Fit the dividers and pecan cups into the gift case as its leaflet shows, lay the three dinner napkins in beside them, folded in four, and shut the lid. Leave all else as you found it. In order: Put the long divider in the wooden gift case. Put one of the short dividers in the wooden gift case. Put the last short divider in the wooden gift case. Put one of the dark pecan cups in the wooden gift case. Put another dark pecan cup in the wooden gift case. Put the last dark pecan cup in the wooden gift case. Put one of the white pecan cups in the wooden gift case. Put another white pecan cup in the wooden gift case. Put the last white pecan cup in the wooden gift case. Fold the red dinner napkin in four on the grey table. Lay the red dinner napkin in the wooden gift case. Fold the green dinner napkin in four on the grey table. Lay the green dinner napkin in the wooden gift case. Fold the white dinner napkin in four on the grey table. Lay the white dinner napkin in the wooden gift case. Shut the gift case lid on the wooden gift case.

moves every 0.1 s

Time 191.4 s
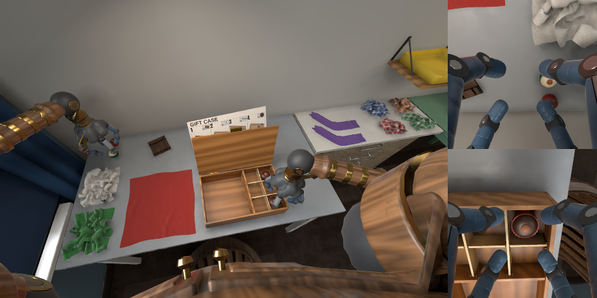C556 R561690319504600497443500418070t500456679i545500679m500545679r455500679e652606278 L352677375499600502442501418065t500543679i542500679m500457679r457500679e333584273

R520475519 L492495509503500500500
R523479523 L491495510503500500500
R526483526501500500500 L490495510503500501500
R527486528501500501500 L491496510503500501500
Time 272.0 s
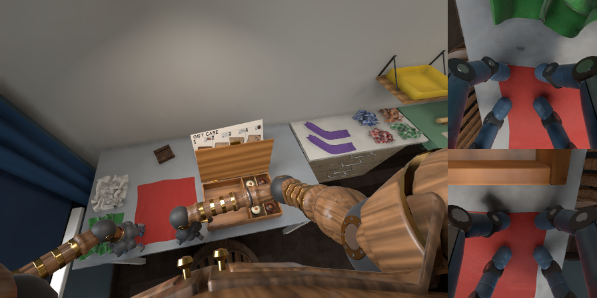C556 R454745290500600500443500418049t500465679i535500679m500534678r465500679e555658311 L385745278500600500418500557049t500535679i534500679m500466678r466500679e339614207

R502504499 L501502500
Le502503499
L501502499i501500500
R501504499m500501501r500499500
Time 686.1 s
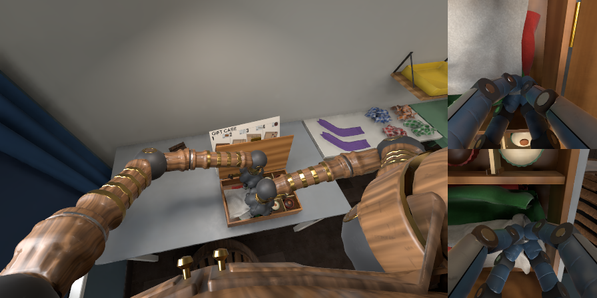C556 R536727312499600503443502418004t500489680i515501680m500513681r486502679e628610319 L530727346499600505418496557003t500508683i511500681m499485679r491497683e433628321

R503499500 L503499499
R504500500 L504500499e507497502
R505500500 L504500499e507497502
R505500500e505497495 L503500500e506498501
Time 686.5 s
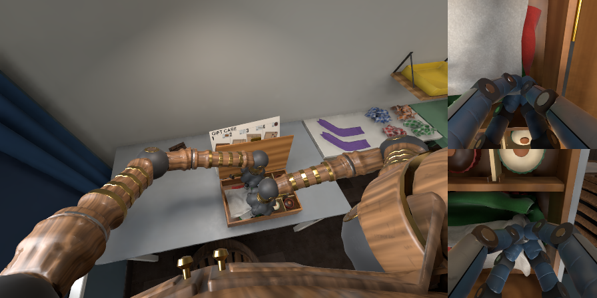C556 R538727313500600503443502418004t500489680i515501680m500513681r486502679e629608319 L532728346499600505418496557003t500508683i511500681m499485679r491497683e435627321

R505500500e506499493 L503500500
R504500500e506500492 L503500500
R504500500e506500493 L503500500
R504500500e505500494 L503499499
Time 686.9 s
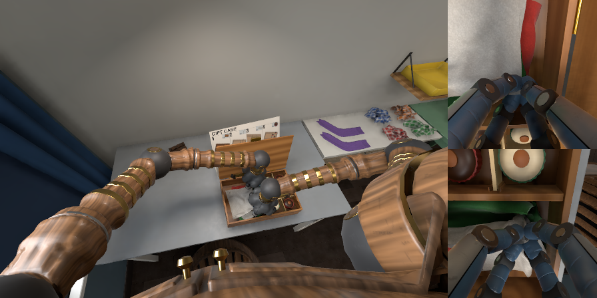C556 R540728313499600503443502418004t500489680i515501680m500513681r486502679e632609315 L533728347499600505418496557003t500508683i511500681m499485679r491497683e437627321

R504500500e505499495 L503499499
R502499500e503499496 L502499500
hold
R500499499 L499500499
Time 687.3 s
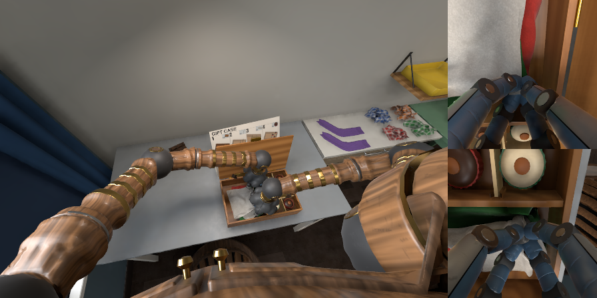C556 R542728314499600503443502418004t500489680i515501680m500513681r486502679e633609313 L534728347499600505418496557003t500508683i511500681m499485679r491497683e438627321

hold
hold
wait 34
R498500499
hold
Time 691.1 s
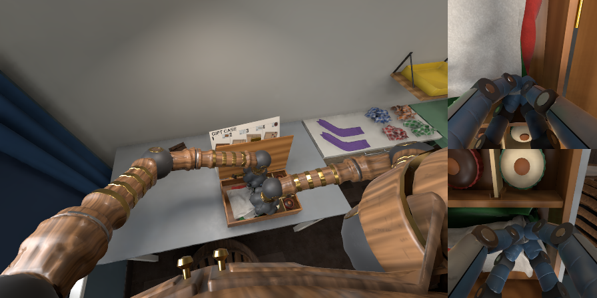C556 R542728314499600503443502418004t500489680i515501680m500513681r486502679e633609313 L534729347499600505418496557003t500508683i511500681m499485679r491497683e438627321

R496499498 L497499498
R495499498 L496499498
R493500498 L495499498
R493500498 L495500498
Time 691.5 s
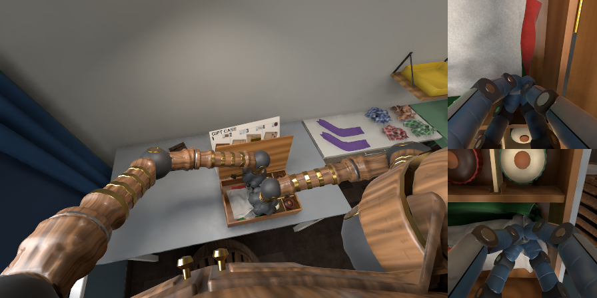C556 R540728313499600503443502418004t500489680i515501680m500513681r486502679e632610314 L533729347499600505418496557003t500508683i511500681m499485679r491497683e436627321

R493500498 L495500498
R493500498 L495499497
R493500498 L495499497
R493500499 L494500498
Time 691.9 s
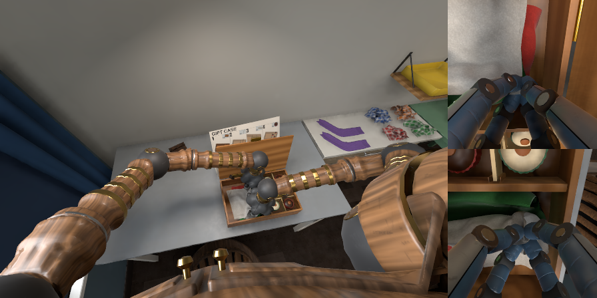C556 R537729313499600503443502418004t500489680i515501680m500513681r486502679e630612315 L531729346499600505418497557003t500508683i511500681m499485679r491497683e434628321

R492500499 L494500498
R492500498 L495499498
R493500498 L496499498
R494500499 L496500498
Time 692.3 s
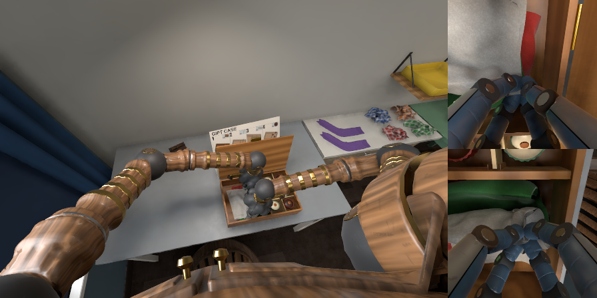C556 R534729313499600503443502418004t500489680i515501680m500513681r486502679e628614316 L529729346499600505418497557003t500508683i511500681m499485679r491497683e432628321

R496499499 L497500498
R498499499 L498499498
hold
hold
hold
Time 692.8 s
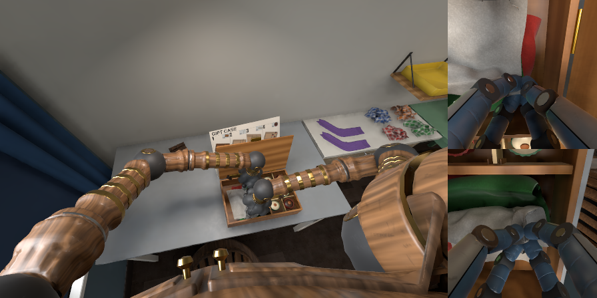C556 R533729313499600503443502418004t500489680i515501680m500513681r486502679e627615316 L529729346499600504418497557003t500508683i511499681m499485679r491497683e432628321

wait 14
R498498499 L498498499
R497497498 L497497498
R496495498 L496495498
R496492498 L495492498
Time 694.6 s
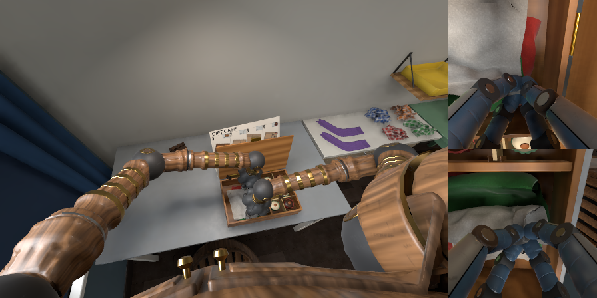C556 R532728313499600503443502418004t500489680i515501680m500513681r486502679e627615317 L528728346499600504418497557003t500507683i511499681m499485679r491497683e430628321

R495490498 L494489498
R493488497 L492488498
R492486497e498501502 L491487498
R491485497 L490485498
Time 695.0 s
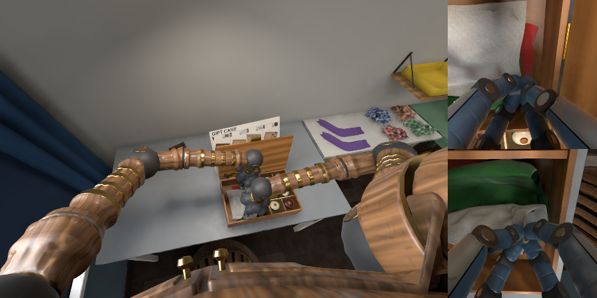C556 R530722312499600503443502418004t500489680i515501680m500513681r486502679e626615318 L525723345499600505418497557003t500507683i511499681m499485679r491497683e426626321

R491485497 L490484498
R490485497 L490485497
R490486497 L489486497e489493504
R490486497 L489486498
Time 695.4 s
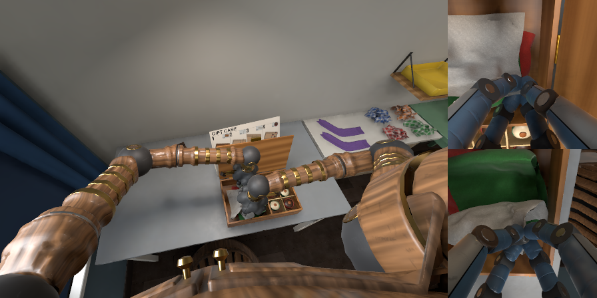C556 R526716311500600503443502418004t500489680i515501680m500513681r486502679e624615320 L520716345499600505418497557003t500507683i511499681m499485679r491497683e421624323

R489486498 L488486498
R488487498 L488487498
R487487497 L488487498
R487487498 L487487498
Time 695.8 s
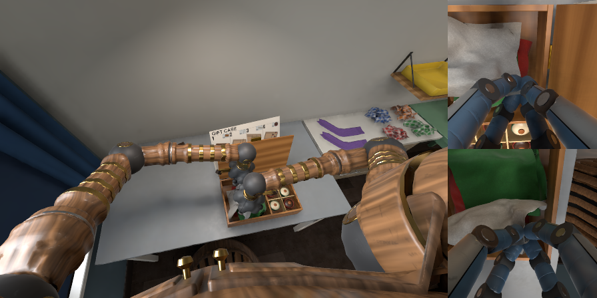C556 R521710311500600503443502418004t500489680i515501680m500513681r486502679e621616323 L515710344499600505418497557003t500507683i511499681m499485679r491497683e415622323

R487488498 L486488498
R487489497 L486488498
R486490497 L487489498
R485491498 L486491497
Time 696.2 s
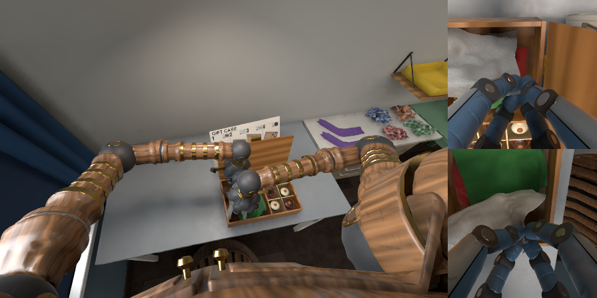C556 R516705310500600503443502418004t500489680i515501680m500513681r486502679e616617326 L510706344499600505418496557003t500507683i511499681m499485679r491497683e409620323

R485493497e487508504 L485492497
R485494497e487509503 L484493497
R484496497e486509504 L484495497
R483497497 L484497497
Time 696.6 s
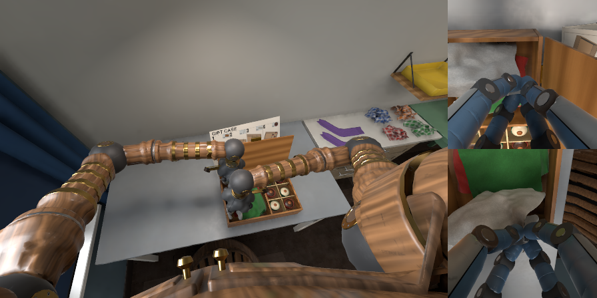C556 R510703310500600503443502418004t500489680i515501680m500513681r486502679e610622328 L504703343499600505418496557003t500507683i511499681m499485679r491497683e402619321

R483499496 L483499497
R483500496 L483500496e485497496
R483501496 L483501496e485496496
R484503496 L483502496
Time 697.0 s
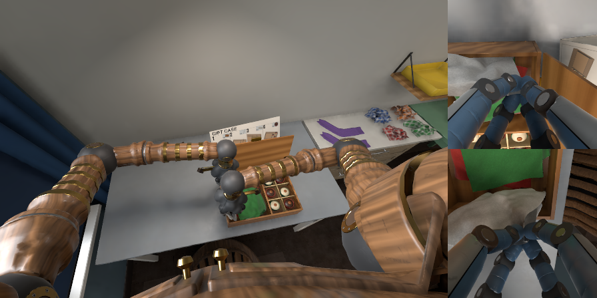C556 R502703308500600503443502418004t500489680i515501680m500513681r486502679e603626330 L496703342499600505418497557003t500507683i511499681m499485679r491497683e395618319

R484504496 L483503496
R484505496 L484504496
R485505497 L485505497
R487505496 L487506497
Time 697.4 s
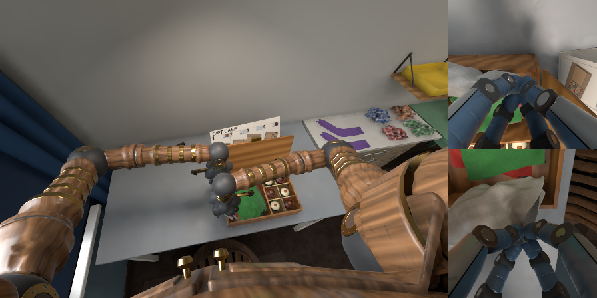C556 R495705307500600503443502418004t500489680i515501680m500513681r486502679e595630331 L489705341499600505418496557003t500507683i511499681m499485679r491497683e389618316

R489505497 L490505497
R492504498 L492504497
R495502498 L494502497
R497501498 L497501498
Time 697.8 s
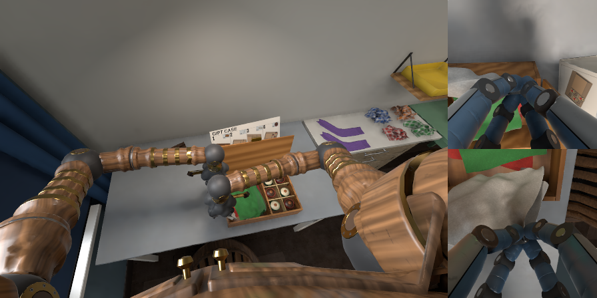C556 R492707307500600503443502418004t500489680i515501680m500513681r486502679e592632331 L486707340499600505418497557003t500507683i511499681m499485679r491497683e386619314

L498500499
hold
hold
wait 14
R499500499 L500500499
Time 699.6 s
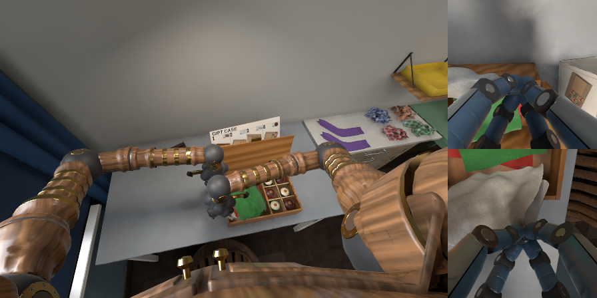C556 R491707307500600503443502418004t500489680i515501680m500513681r486501679e592632331 L485707340499600505418496557003t500507683i511499681m499485679r491497683e386619314

R499501499 L500501499
R499503499 L499503499
R499504499 L498504499
R498506499 L498505499
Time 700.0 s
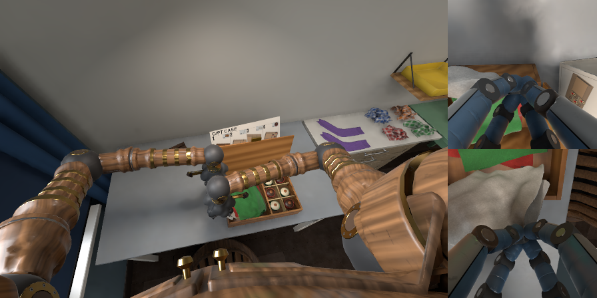C556 R491709307500600503443502418004t500489680i515501680m500513681r486501679e591633331 L485709340499600505418496557003t500507683i511499681m499485679r491497683e386619314

R498507499 L498507499
R499508499 L499508499
R499508500 L499508499
R501507500 L501507499
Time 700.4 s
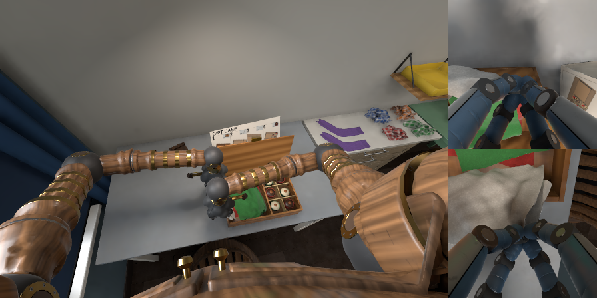C556 R490712307500600503443502418004t500489680i515501680m500513681r486501679e591633330 L484713340499600505418496557003t500507683i511499681m499485679r491497683e386621313

R503506499 L503506500
R505505499 L505505500
R507504500e507500497 L506504500
R508503501 L508503500
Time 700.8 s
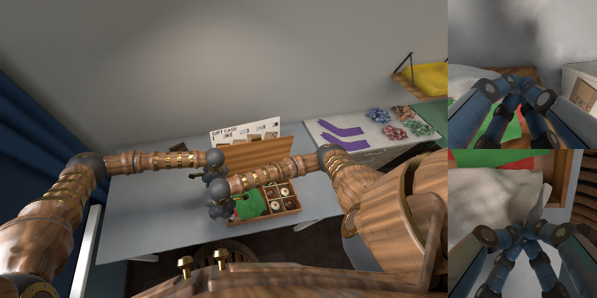C556 R492715307500600503443502418004t500489680i515501680m500513681r486501679e593633329 L486715341499600505418496557003t500507683i511499681m499485679r491497683e389622313

R509503500 L509503500
R509503500 L509502500
R509502500 L509502500
R509502500 L510502500
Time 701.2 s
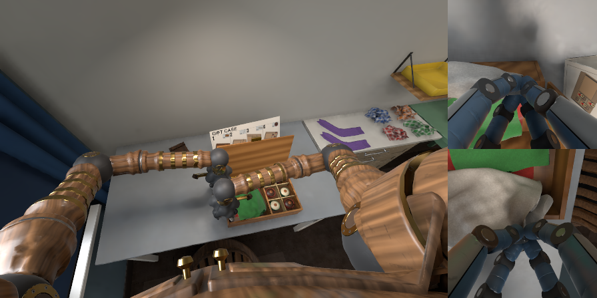C556 R496716308499600503443502418004t500489680i515501680m500513681r486501679e597632328 L490716341499600505418496557003t500507683i511499681m499485679r491497683e392623314

R509502500 L510502500
R510502500 L509502500
R510502500 L509503500e509500504
R509503500 L509503500e509500504
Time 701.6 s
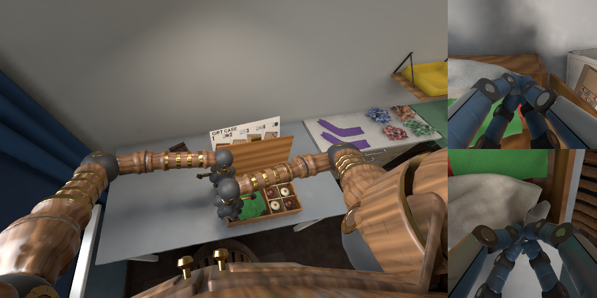C556 R501717308499600503443502418004t500489680i515501680m500513681r486501679e601629328 L495718342499600505418496557003t500507683i511499681m499485679r491497683e397624316

R509503500 L510502499e509501503
R509503500 L509502499
R509502500 L509502500
R509502500 L509502500
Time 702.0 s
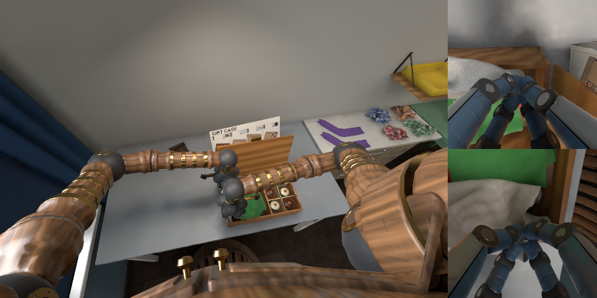C556 R505719309499600503443502418004t500489680i515501680m500513681r486501679e605627327 L498719342499600505418496557003t500507683i511499681m499485679r491497683e401625317

R509503500 L509502500
R509503500 L508502500
R508502500 L507502499
R506501499 L506502499
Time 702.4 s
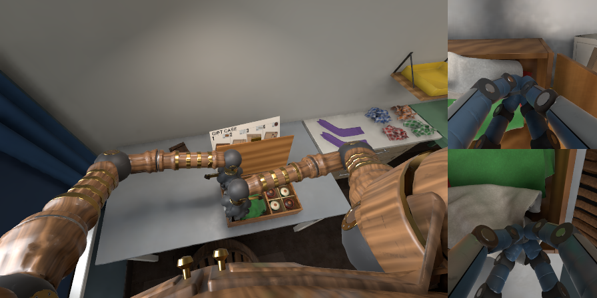C556 R509720309499600503443502418004t500489680i515501680m500513681r486501679e608625326 L503720343499600505418496557003t500507683i511499681m499485679r491497683e405626318

R504501499 L504501500
R502501499 L503500499
R501500499
L500500499
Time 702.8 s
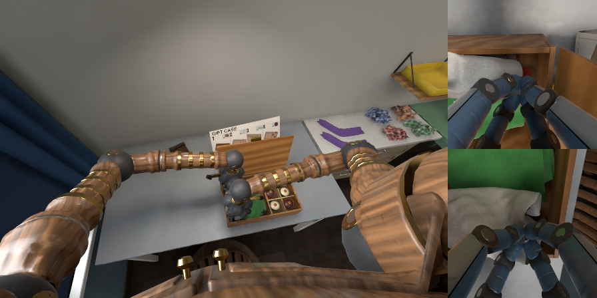C556 R511721309499600503443502418004t500489680i515501680m500513681r486501679e609624326 L505721343499600505418496557003t500507683i511499681m499485679r491497683e407626318

R500500499
hold
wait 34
L500499499
R501500499 L501500499
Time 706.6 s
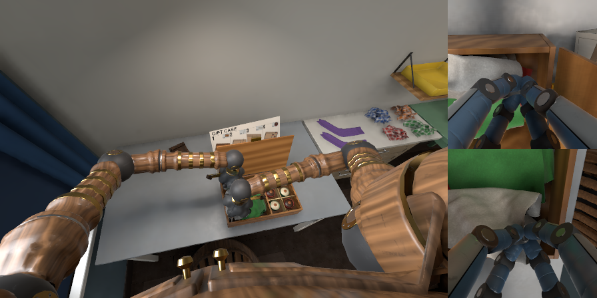C556 R511721309499600503443502418004t500489680i515501680m500513681r486501679e609624326 L505721343499600505418496557003t500507683i511499681m499485679r491497683e407626318

R502501499 L502501499
R503502499 L504502499
R505503500 L505503499
R506503500 L506504499
